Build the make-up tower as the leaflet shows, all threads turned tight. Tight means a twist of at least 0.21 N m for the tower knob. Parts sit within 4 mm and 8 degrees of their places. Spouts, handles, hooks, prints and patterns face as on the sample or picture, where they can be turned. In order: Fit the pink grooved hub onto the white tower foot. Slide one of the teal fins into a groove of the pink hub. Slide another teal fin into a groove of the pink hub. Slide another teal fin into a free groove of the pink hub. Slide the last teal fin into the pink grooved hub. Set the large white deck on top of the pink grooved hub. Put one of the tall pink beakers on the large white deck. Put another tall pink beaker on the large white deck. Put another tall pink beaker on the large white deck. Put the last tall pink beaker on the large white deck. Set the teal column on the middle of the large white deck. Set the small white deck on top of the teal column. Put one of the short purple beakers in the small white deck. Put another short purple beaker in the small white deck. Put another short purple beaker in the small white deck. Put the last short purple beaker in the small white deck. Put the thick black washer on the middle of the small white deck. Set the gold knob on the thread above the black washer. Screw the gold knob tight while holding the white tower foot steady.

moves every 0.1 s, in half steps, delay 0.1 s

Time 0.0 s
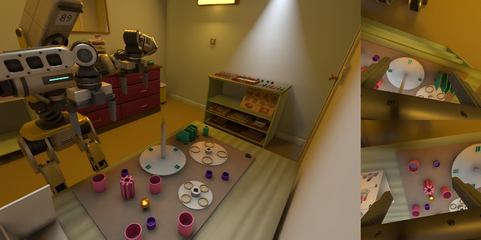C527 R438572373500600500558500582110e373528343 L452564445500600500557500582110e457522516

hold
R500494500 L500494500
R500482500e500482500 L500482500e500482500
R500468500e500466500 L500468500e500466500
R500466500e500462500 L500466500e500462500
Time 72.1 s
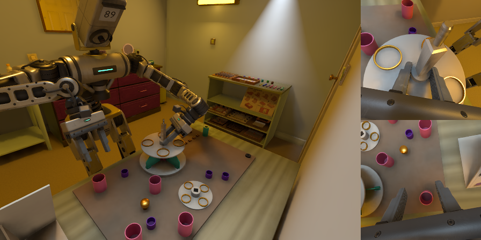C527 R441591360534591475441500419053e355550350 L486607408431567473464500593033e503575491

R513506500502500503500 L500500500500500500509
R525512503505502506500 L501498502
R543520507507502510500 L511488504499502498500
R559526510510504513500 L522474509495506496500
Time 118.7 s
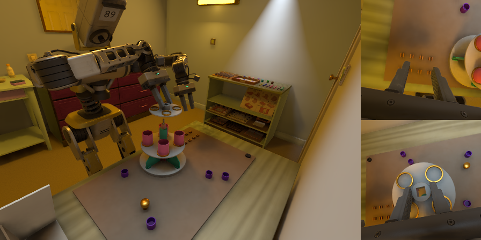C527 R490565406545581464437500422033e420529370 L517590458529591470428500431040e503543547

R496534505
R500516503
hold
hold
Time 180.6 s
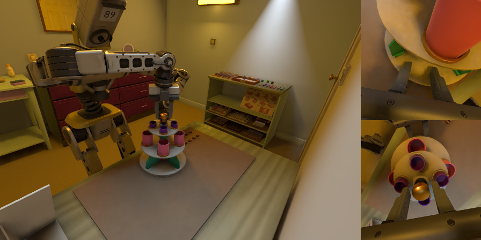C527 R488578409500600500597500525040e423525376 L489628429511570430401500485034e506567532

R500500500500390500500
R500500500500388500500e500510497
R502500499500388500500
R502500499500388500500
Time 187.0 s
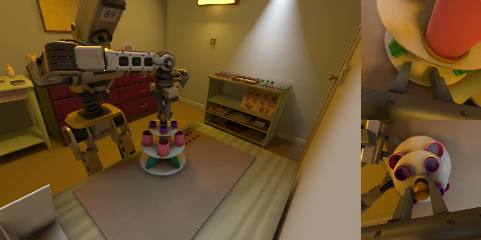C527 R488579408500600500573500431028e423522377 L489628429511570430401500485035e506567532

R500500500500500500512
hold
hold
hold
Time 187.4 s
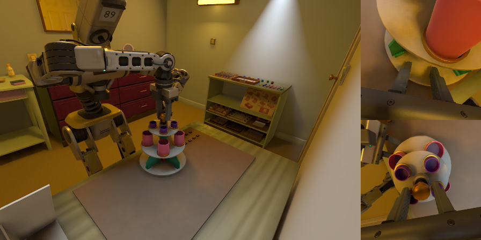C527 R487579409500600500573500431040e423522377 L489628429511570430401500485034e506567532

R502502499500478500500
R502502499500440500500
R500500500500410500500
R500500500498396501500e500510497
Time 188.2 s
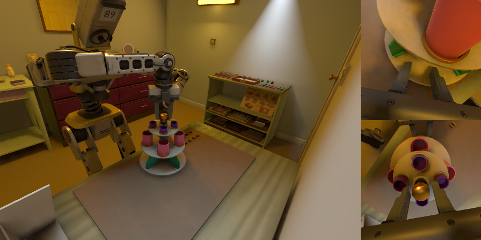C527 R488579408500600500594500535040e423526375 L489628429511570430401500485034e506567532

R500500500498388501500
R500500500498390501500
R500500500500390500500e502506499
R500500500500388500500
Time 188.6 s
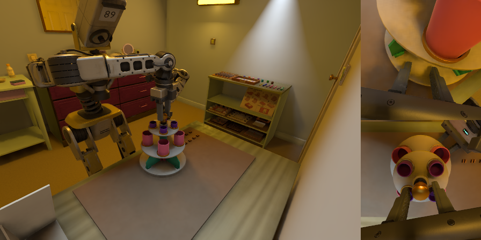C527 R488579409500600500537500593040e424529375 L489628429511570430401500485035e506567532

R500500500500388500500
R500502500500388500500e503506500
R502502499500388500500
R502500499500388500500
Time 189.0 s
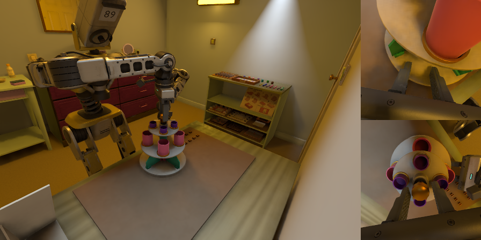C527 R488579409500600500456500590040e424530375 L489628429511570430401500485034e505567532

R500500500500390500500
R500500500500390500500e503506500
R500500500500388500500
R500500500500388500500
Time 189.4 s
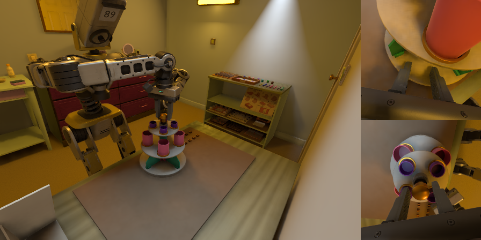C527 R488579408500600500404500528040e424532375 L489628429511570430401500485034e506567532

R500502500500388500500e500504500
R502502499500388500500
R502500499499388498500
R500500500499390498500
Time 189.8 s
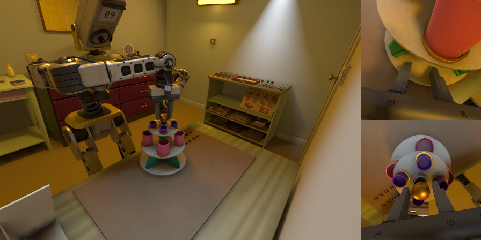C527 R488579408500600500415500448040e425534375 L489628429511570430401500485035e506567532

R500500500500390500500e500500500
R502500499500388500500
R502500499500392500500
R500502500500398500500
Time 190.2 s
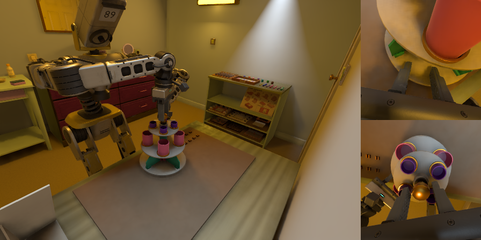C527 R488579408500600500481500402040e425535374 L489628429511570430401500485034e506567532

R500500500500422500500
R500500500500462500500e500496500
hold
hold
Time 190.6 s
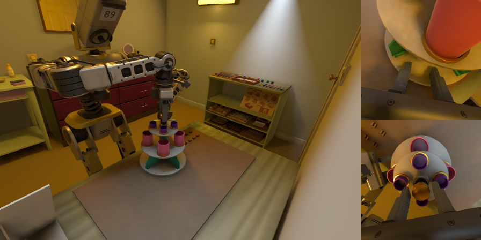C527 R488579408500600500526500403040e425536374 L489628429511570430401500485035e506567532

R500502500500502500481
hold
R502500499500500500500
R500500500
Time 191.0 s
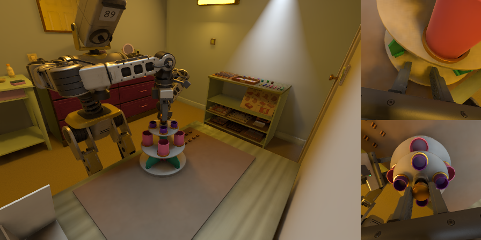C527 R488579408500600500526500403029e425535374 L489628429511570430401500485034e505567532

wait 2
R500500500500540500500
R500500500500582500500
R500500500500602500500e497492500
R500500500500608500500
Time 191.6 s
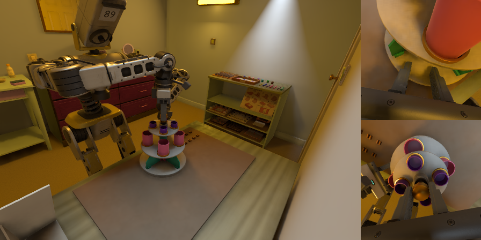C527 R488579408500600500496500400029e425535374 L489628429511570430401500485034e505567532

R500500500500610500500
R500500500500612500500
R500500500500612500500e497492500
R501500502500612500500
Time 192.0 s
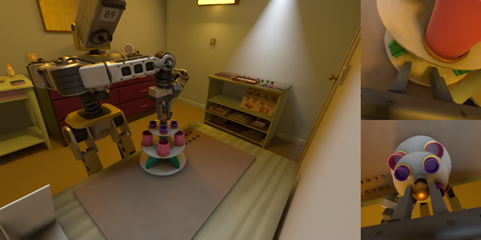C527 R488579408500600500425500434029e425534374 L489628429511570430401500485034e506567532

R501500502500612500500
R501500502502610499500e496492498
R501500502502610499500
R501500502500612500500
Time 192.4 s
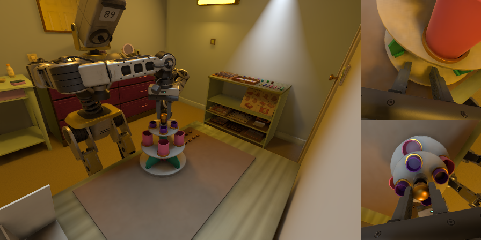C527 R488579408500600500401500512029e425533375 L489628429511570430401500485035e506567532

R501500502500612500500e498490501
R501500502500612500500
R501500502500612500500
R501500502500612500500e498492501
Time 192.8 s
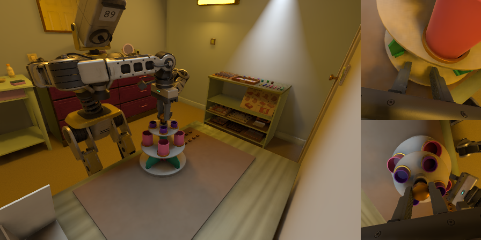C527 R488579408500600500442500581029e424531375 L489628429511570430401500485034e506567532

R501500502500612500500
R501500502500606500500
R501500502500580500500e500488503
R503500500500552500500
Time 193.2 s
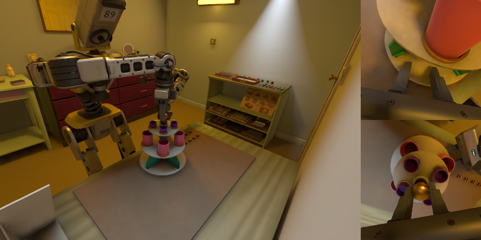C527 R488579408500600500520500598029e424530375 L489628429511570430401500485034e506567532

R503500500500540500500
R500500500500538500500
R500500500500536500500
R501500502500540500500
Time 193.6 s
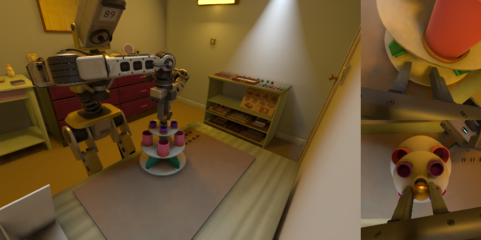C527 R488579408500600500553500585029e424528375 L489628429511570430401500485034e506567532

R503500500500568500500
R503500500500596500500e498486504
R502500499500608500500
R500500500500610500500
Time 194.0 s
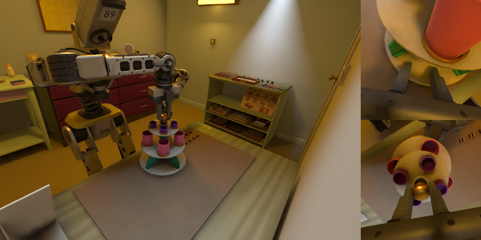C527 R488579408500600500587500550029e424527375 L489628429511570430401500485034e506567532

R500500500500612500500e500488503
R500500500500612500500
R500500500500606500500e499484506
R500500500500594500500
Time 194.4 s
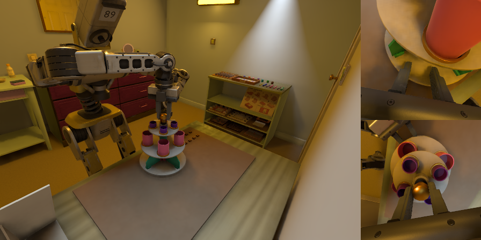C527 R488579408500600500595500469029e423524376 L489628429511570430401500485035e506567532

R500500500500558500500
hold
hold
hold
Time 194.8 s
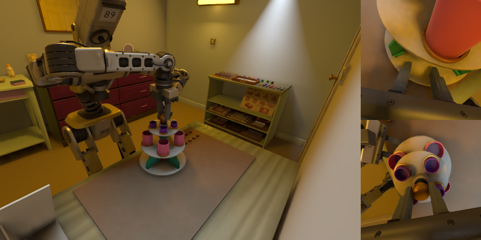C527 R488579408500600500573500431029e423523376 L489628429511570430401500485034e506567532

R500500500500500500512
hold
hold
hold
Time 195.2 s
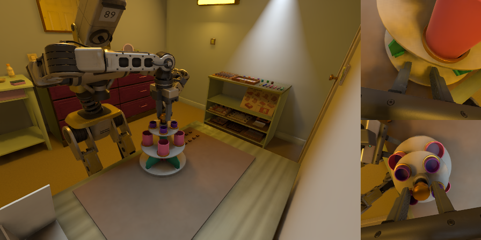C527 R488579409500600500573500431041e423523376 L489628429511570430401500485034e506567532

R502502499500478500500
R502502499500440500500
R500500500498410501500e502508499
R500500500500396500500
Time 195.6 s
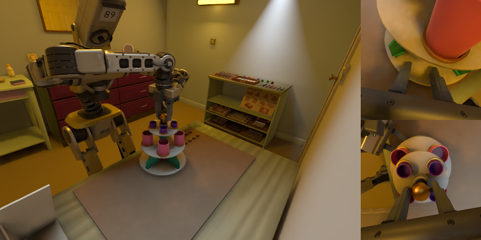C527 R488579408500600500590500455041e423524376 L489628429511570430401500485034e506567532

R500500500500390500500
R500502497500388500500e503510498
R502500499500388500500
R502500499500390500500
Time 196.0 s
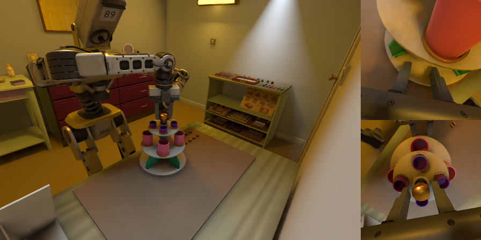C527 R488579408500600500594500535041e423526375 L489628429511570430401500485035e506567532

R500500500500390500500
R500500500500388500500e503506500
R500500500500388500500
R500502500500388500500
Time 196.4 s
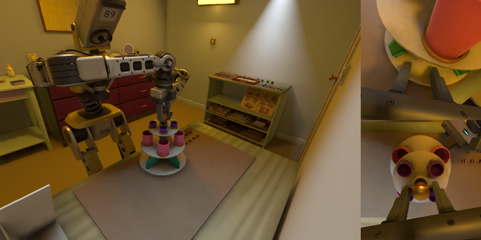C527 R488579408500600500537500593041e424529375 L489628429511570430401500485034e506567532

R500502500500388500500
R502500499500388500500e500502500
R500500500500388500500
R500500500499390498500
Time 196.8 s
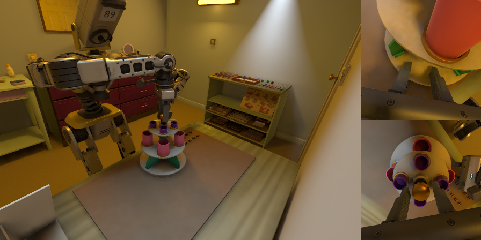C527 R488579408500600500456500590041e424531375 L489628429511570430401500485035e506567532

R500502500500390500500
R502500499498388501500e501504502
R503500500500388500500
R500500500500388500500
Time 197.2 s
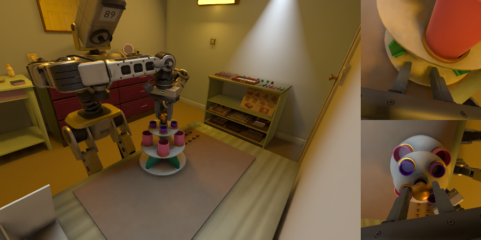C527 R488579408500600500404500528041e425532375 L489628429511570430401500485035e506567532

R500500500500388500500
R500500500500388500500e500502500
R500500500500388500500
R502500499500390500500
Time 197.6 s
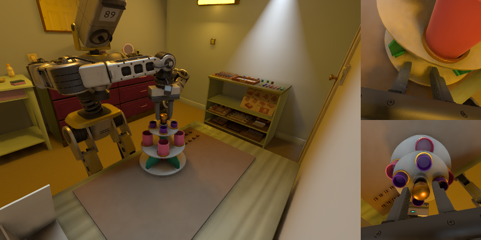C527 R488579409500600500415500447041e425534375 L489628429511570430401500485034e506567532

R502502499500390500500e499504498
R500502500500388500500
R500500500500390500500
R500500500500398500500
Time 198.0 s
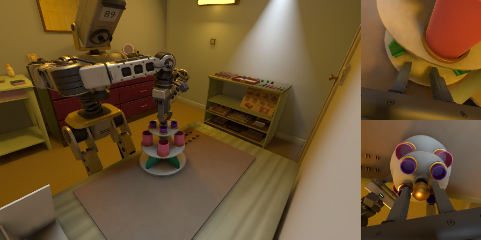C527 R488579408500600500481500402041e425535375 L489628429511570430401500485034e506567532

R500500500500424500500e500498500
R502500499500462500500
R502500499
hold
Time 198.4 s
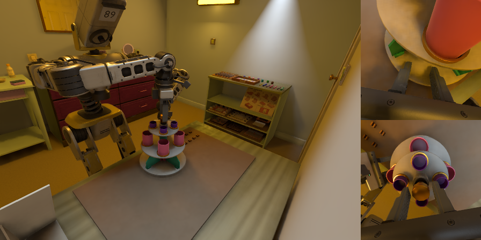C527 R488579408500600500526500404041e425535375 L489628429511570430401500485034e506567532

R500502500500502500481
hold
R500500500
hold
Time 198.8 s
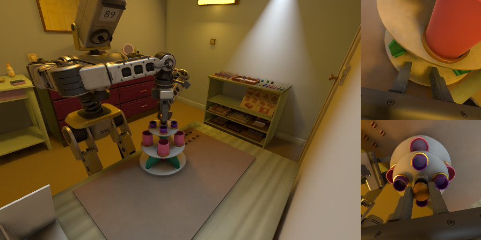C527 R488579408500600500526500403028e425535375 L489628429511570430401500485034e506567532

hold
R500500500500500500493
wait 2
R500500500500540500500
R500500500500582500500
R500500500500602500500
R500500500500608500500e497492500
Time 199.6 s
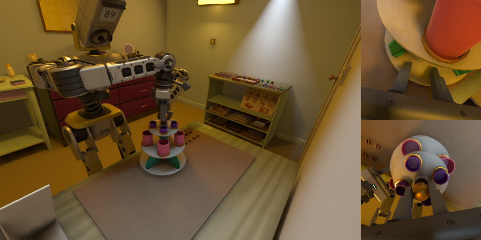C527 R488579408500600500487500401028e425535374 L489628429511570430401500485034e506567532

R500500500500612500500
R500500500500612500500
R500500500502612499500e500490500
R501500502502612499500
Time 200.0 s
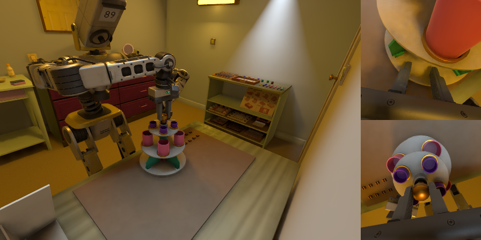C527 R488579408500600500419500442029e425535375 L489628429511570430401500485035e506567532

R501500502500612500500
R501500502500614500500
R501500502502614499500e496492498
R501500502502614499500
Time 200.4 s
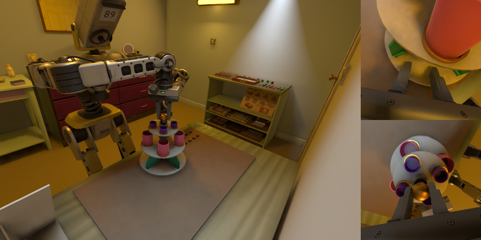C527 R488579408500600500402500521029e425533375 L489628429511570430401500485034e506567532

R501500502500614500500
R500500500500608500500e497492500
R500500500500584500500
R499502498501556502500
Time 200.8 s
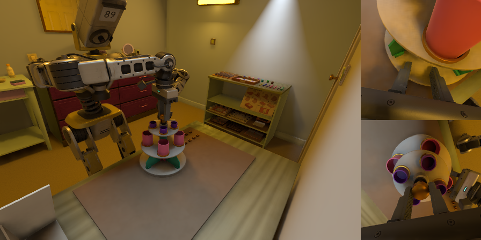C527 R488579409500600500446500584029e424531375 L489628429511570430401500485035e506567532

R500502500501542502500
R500502500500540500500
R500502500500540500500
R500502500500540500500
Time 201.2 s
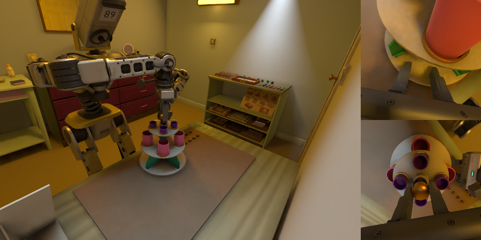C527 R488579408500600500474500597029e424531375 L489628429511570430401500485034e506567532

R500502500500540500500e497492500
R500502500500540500500
R500502500500540500500
R500502500501540502500
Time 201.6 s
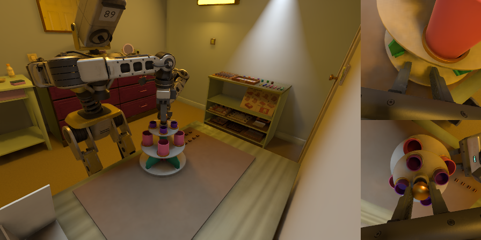C527 R488579408500600500502500600029e424530375 L489628429511570430401500485035e505567532

R498502501501538502500
R500502500500544500500
R500502500500570500500e498490501
R500502500500598500500
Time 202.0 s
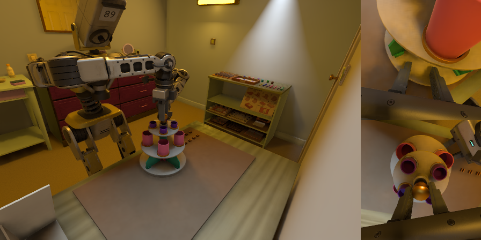C527 R488579408500600500533500594029e424530375 L489628429511570430401500485034e506567532

R501502502500612500500
R503502500500610500500
R502500499500584500500e497486502
R502500499502556499500
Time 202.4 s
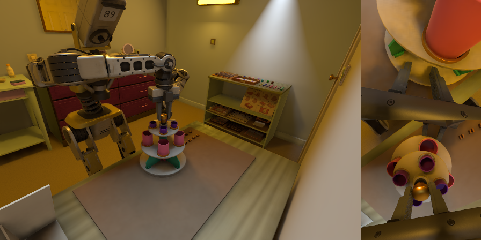C527 R488580408499600500589501545029e424528375 L489628429511570430401500485034e505567532

R502500499500542500500
R502500499500540500500
R502500499500540500500
R500500500500544500500
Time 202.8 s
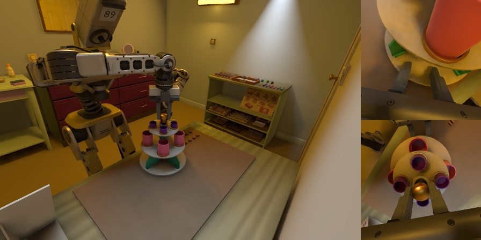C527 R488579408500600500599500516029e424526376 L489628429511570430401500485034e506567532

R501502502500570500500
R501502502500596500500e498486504
R502502499500606500500
R500502497500596500500
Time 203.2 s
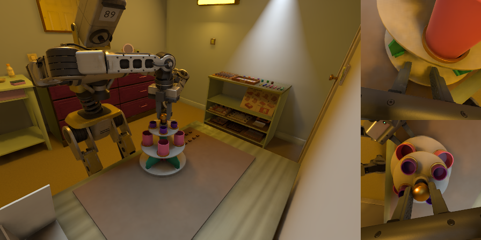C527 R488579409500600500592500462029e423525376 L489628429511570430401500485035e506567532

R500502500500560500500
R500502500500524500500
hold
hold
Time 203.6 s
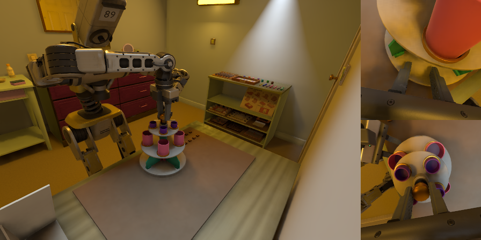C527 R488580409500600500573500432029e423523376 L489628429511570430401500485035e506567532

R500502500500502500512
hold
hold
hold
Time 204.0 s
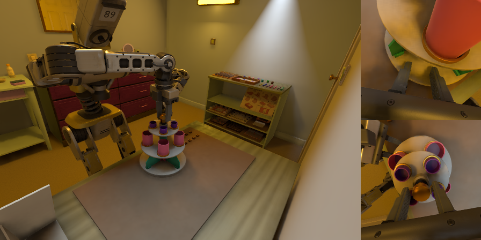C527 R488580409500600500573500431041e423523376 L489628429511570430401500485034e506567532

R502500499500496500500
R502500499500472500500
R500500500500446500500
R500500500500420500500e502504499
R500500500500400500500
